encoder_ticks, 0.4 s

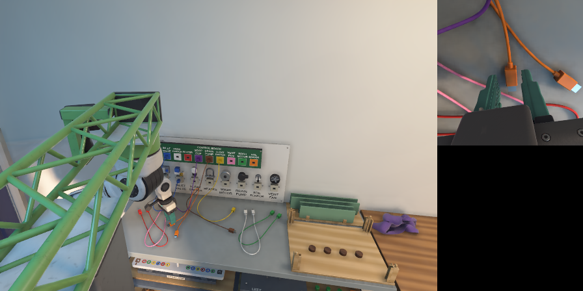R joints -68 60 108 112 -56 -77 1, 687 -16 37, 9 -12 -99, -77 -63 0, 30. Torso joints 537. Base. Camera -387 -212 930, 91 -4 -42, -4 -100 0
1273,2734,3281,3318,1409,1167,2061,30,537,0,0,2048

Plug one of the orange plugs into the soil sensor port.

1242,2790,3303,3353,1320,1250,2325,30,537,0,0,2048
